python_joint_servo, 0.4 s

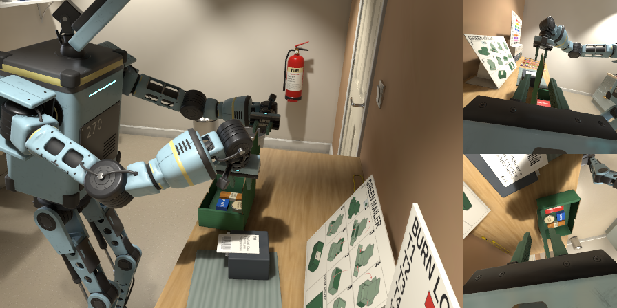R joints 81 24 -46 65 81 -97 -55, 592 -161 1062, 0 48 -88, -100 3 1, 36. L joints 71 18 -24 37 121 -92 93, 610 157 1094, -3 -100 1, -100 3 1, 36. Torso joints 501. Base. Camera 736 -1042 1605, -17 88 -45, 98 19 0
right.servo_j([1.411, 0.421, -0.798, 1.131, 1.411, -1.686, -0.965])
right.gripper.move(0.036)
left.servo_j([1.239, 0.322, -0.427, 0.648, 2.111, -1.612, 1.630])
left.gripper.move(0.036)
torso.move(0.501)
base.move(0.000, 0.000, 0.000)

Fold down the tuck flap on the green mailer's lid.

right.servo_j([1.380, 0.397, -0.813, 1.122, 1.387, -1.641, -0.971])
left.servo_j([1.206, 0.322, -0.477, 0.757, 2.147, -1.527, 1.667])
torso.move(0.500)
